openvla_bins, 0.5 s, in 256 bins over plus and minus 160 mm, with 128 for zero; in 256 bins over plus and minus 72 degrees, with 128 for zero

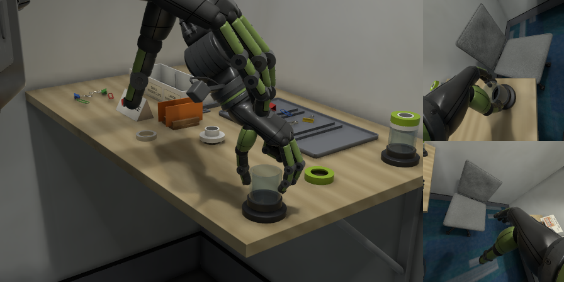R -14 -41 551, 0 93 37, 100 1 -1, 96, tips 15 -12 123, 21 106 124, 4 106 125, -13 107 122, -28 104 102. L 89 65 980, 0 93 37, -94 -13 31, 47, tips 15 -15 124, 23 -77 125, 6 -77 125, -10 -43 56, -22 -42 51. Base. Camera 481, 0 -93 -37

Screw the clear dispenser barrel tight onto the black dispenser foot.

129 128 128 128 128 128 255 128 128 128 128 128 128 128 128 128 128 128 128 128 128 128 126 129 128 128 176 149 86 129 125 126 128 129 129 128 128 128 128 128 128 128 128 128 128 128 128
